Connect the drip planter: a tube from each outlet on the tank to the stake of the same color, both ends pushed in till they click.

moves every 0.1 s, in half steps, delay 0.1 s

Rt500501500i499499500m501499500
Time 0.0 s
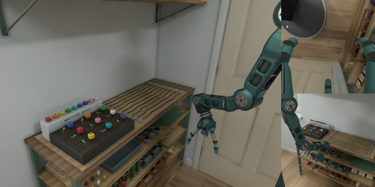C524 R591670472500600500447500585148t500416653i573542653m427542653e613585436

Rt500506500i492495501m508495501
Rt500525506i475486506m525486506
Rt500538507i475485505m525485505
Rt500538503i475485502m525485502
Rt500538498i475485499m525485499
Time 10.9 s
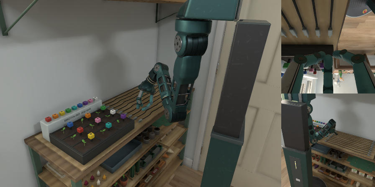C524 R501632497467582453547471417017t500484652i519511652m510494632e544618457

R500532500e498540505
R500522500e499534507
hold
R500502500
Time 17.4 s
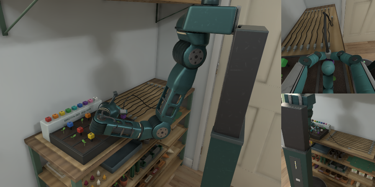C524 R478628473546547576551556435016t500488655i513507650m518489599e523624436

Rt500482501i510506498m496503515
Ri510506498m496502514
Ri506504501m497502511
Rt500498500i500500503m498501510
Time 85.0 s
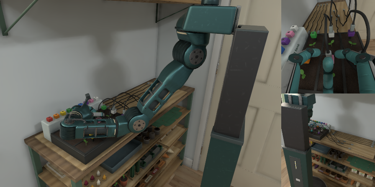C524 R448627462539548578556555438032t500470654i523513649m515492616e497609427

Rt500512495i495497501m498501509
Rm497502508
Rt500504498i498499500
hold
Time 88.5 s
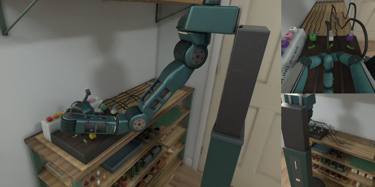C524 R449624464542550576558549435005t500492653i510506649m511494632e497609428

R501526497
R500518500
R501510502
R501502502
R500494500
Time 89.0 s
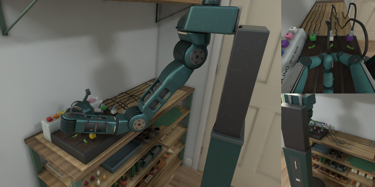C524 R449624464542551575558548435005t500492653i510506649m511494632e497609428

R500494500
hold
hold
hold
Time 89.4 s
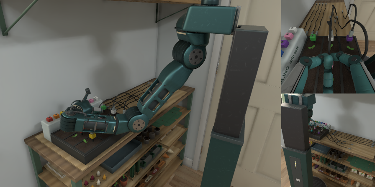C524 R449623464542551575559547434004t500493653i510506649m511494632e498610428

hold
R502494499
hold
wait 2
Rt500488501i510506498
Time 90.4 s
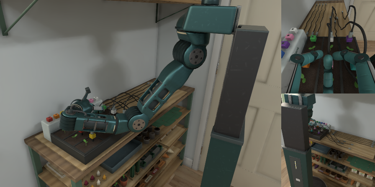C524 R449622464542551575559547434022t500476653i519511646m511494632e497609428

Rt500507500i499499504
Rt500508499i497498504
Rt500506498
hold
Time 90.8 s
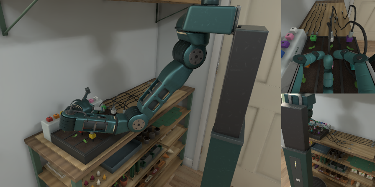C524 R449622464542551575559547434019t500483653i520511651m511494632e497609428

Rt500500501
Rt500499501
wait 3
R500502500
hold
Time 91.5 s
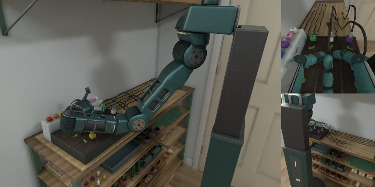C524 R449623464542551575559547434017t500484653i519511652m511494632e497609428

R501502502
hold
hold
hold
R481480490494496507500
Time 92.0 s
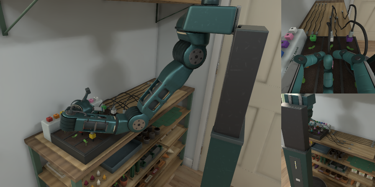C524 R449623464542551575559547434017t500484653i519511652m511494632e498609428

R462462485487494516500
R449450508473496530500
R450450536460496540500
R467460552455490549500
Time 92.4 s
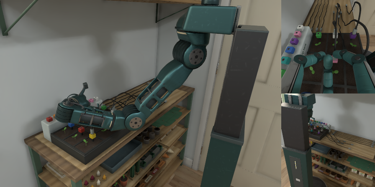C524 R442617463534563570555547431017t500484653i519511652m511494632e493606428

R487474559458486550500
R501484575461484546500
R504488594464484543500
R508496605471488534500
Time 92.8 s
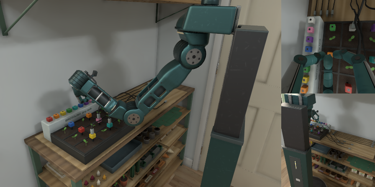C524 R436611475502589546546540421017t500484653i519511652m511494632e495609439

R512506609475490523500
R514516609476492516500
R518522607477494512500
R525530604476496510500
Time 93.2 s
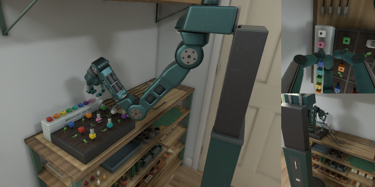C524 R438612498481595526546532417017t500484653i519511652m511494632e500612457

R530538600475496508500
R532548595471496508500
R534556590464496508500
R538568577455498507500
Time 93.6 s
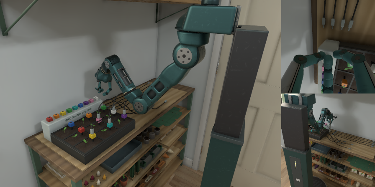C524 R443620519475597506547518413017t500484653i519511652m511494632e507612472

R541580563447498509500
R540584540441500509500
R539580516441502509500
R544556491460502508500
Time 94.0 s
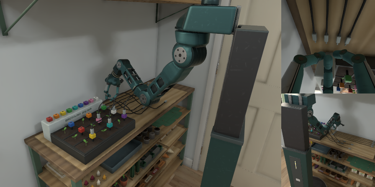C524 R451634531471592475548491413017t500484653i519511652m511494632e515608486

R551530471482502503500
R551512462
R544506465
R526504479
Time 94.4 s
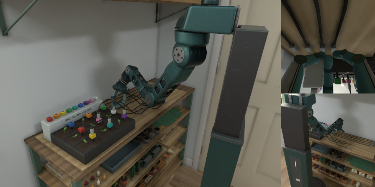C524 R462645527467582453547471417017t500484653i519511652m511494632e522612486

R509502494
hold
hold
R504500516497504497500
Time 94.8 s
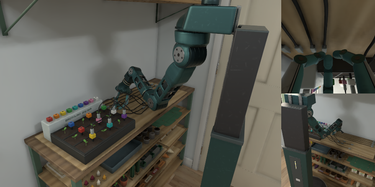C524 R465645525467582453547472417017t500484653i519511652m511494632e524614483

R508502531493510494500
R508508531493510494500
R504512520497506497500
R501516508
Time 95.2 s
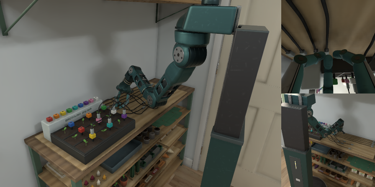C524 R466645529467582452543468416017t500484653i519511652m511494632e524612487

R501516502
R502512499
R500504500
hold
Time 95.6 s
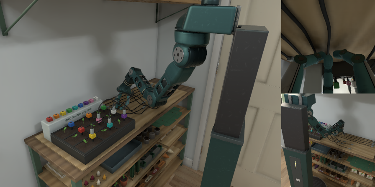C524 R467649530467581452541467415017t500484653i519511652m511494632e524612487

hold
R494500491
R489500483
R485500480
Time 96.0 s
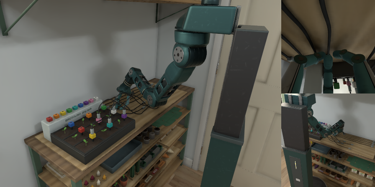C524 R466649530467582452541467415017t500484653i519511652m511494632e524612487

R486500482
R486500482
R487500484
R492500490
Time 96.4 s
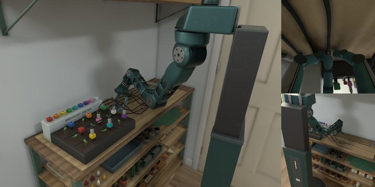C524 R463649526467582452541467415017t500484653i519511652m511494632e523613484

R497500497
hold
hold
R502484504
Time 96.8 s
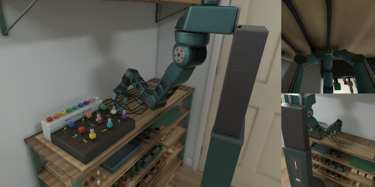C524 R462649525467582452541467415017t500484653i519511652m511494632e523614484

R504472505
R503478503503502503500
R502492499507502506500
R502498499505500507500
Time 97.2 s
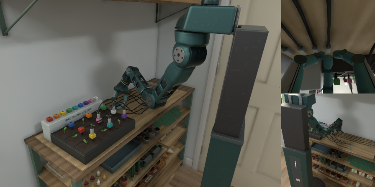C524 R463645525467582453541467415017t500484653i519511652m511494632e523613484

hold
R500502500500500500500
R500502500
hold
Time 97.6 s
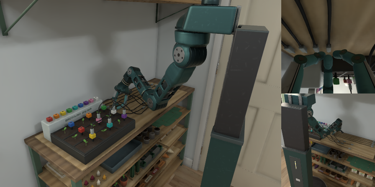C524 R463645525464582455542471414017t500484653i519511652m511494632e524614483

R500504500495500493500
R497508499491500489500
R496512500491498489500
R498516501494498491500
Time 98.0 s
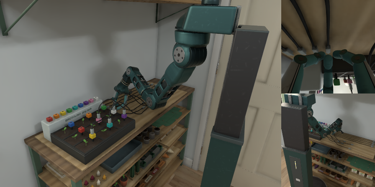C524 R463646525468582452540466415017t500484653i519511652m511494632e522613484

R500518500
R500518500
hold
hold
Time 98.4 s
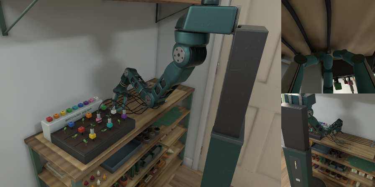C524 R462649525471582450540463416017t500484653i519511652m511494632e521612485

hold
Ri491495500m505497489
Ri479488487m509495485
Rt500512497i479488487m508496485
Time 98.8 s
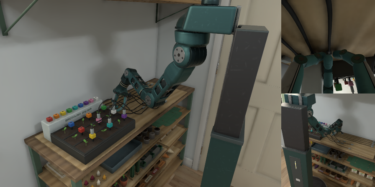C524 R462650525471582450540463416016t500486652i517510652m512493629e521612485

Rt500522492i480488486m504497488
Rt500522491i480488485m502499490
Rm500500491
R501504497t500518490i477487483m500500491
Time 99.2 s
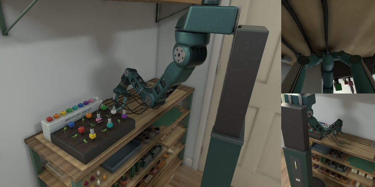C524 R462650525471582450540463416017t500488654i513507651m519489613e521612485

Rt500517491m499501491
Ri477487483m499501493
hold
hold
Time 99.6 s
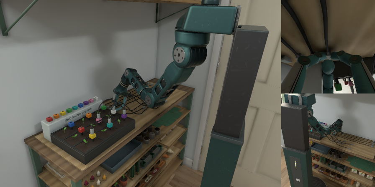C524 R462650525471582450540463416016t500488654i513507650m519489600e521612485

hold
hold
R497476486518500501500
R492448471537500506500
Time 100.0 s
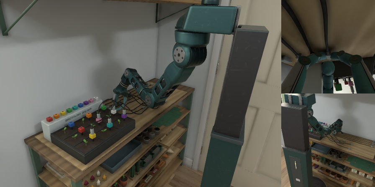C524 R463649525471582451540464415016t500488654i513507650m518489599e521612485

R487420458551500509500
R484406446558500511500
R481404437554500510500
R478410431547502509500
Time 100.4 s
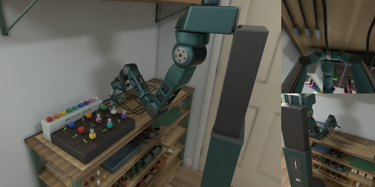C524 R460635518465592481541497409016t500488654i513507650m518489599e523619472

R474420426538502508500
R471430419532502509500
R467442410526502506500
R464454402523502504500
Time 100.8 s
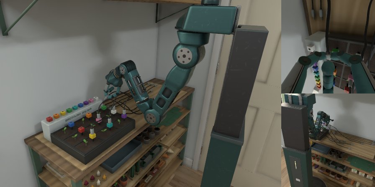C524 R454616501458590513538530412016t500488654i513507650m518489599e520621460

R463468398519502499500
R463480398516502496500
R465490404514502492500
R466500412513504488500
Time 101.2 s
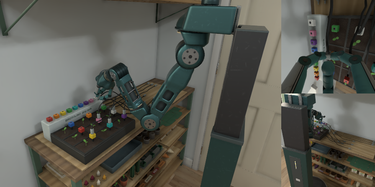C524 R447610482459588525536541416016t500488654i513507650m518489599e515621448

R470508421514504486500
R473510429515504483500
R477514438516504481500
R480516446518504480500
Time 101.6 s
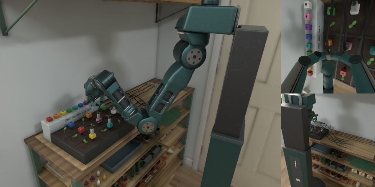C524 R441611463470588537539546420016t500488654i513507650m518489599e509618437

R480516452518504482500
R482516456520504481500
R484516461520504479500
R487516464521504478500
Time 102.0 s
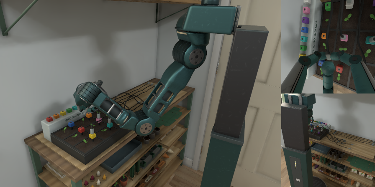C524 R437614454484585551543552426016t500488654i513507650m518489599e505614429

R486516467521502478500
R487516469523502478500
R488514470526500474500
R489516472529500471500
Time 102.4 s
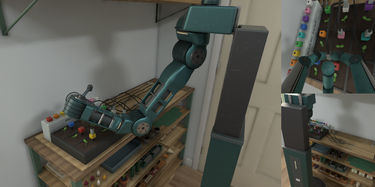C524 R435617447499576565551556435016t500488654i513507650m518489599e500610423

R489516474528500469500
R490518476528500469500
R491516478527500472500
R492514481524498475500
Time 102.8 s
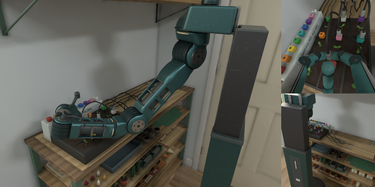C524 R433620442515558580564556447016t500488654i513507650m518489599e495604417

R495508489515498483500
hold
hold
hold
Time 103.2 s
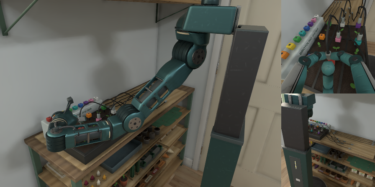C524 R433621440519549585570554453016t500488654i513507650m518489599e492599414

R502512499
R503524497
R503526497502500499500
R499522498
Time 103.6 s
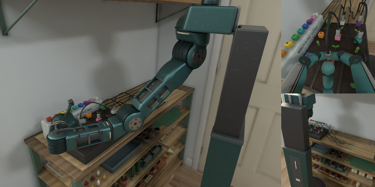C524 R433625440519549585569554453016t500488654i513507650m518489599e492599413

R500520500
R501522502
R501522502
R501514502
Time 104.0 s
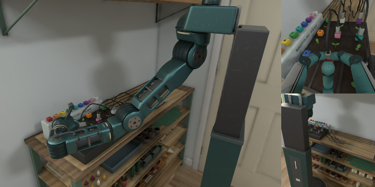C524 R433627439519548586569555454016t500488654i513507650m518489599e491598413

R501506502
R501500502
R501500502497502499500
hold
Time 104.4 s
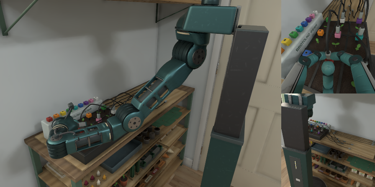C524 R433627439519548585569555453016t500488654i512507650m518489599e491598413

hold
Rt500501498i495497496m499500511
Rt500486498i511506499m496502515
Rt500482500i512507499m496503514
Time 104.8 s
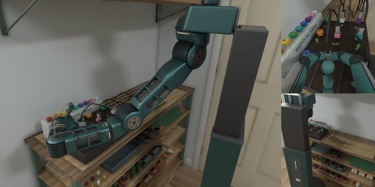C524 R433627439520549585569554453017t500486654i513507650m518489605e491598413

Rt500483500i514508501m496502513
Rt500497498i504502503m497502511
Rt500508496i497498503m498501510
Rt500512495i494496502m498501509
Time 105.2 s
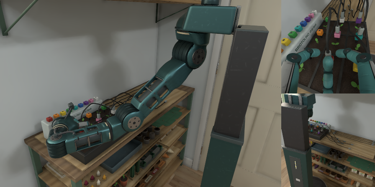C524 R433627439520549585569554452034t500469653i525515650m514492620e491598413

Rt500509496m497501509
Rt500505497
Rt500503499
hold
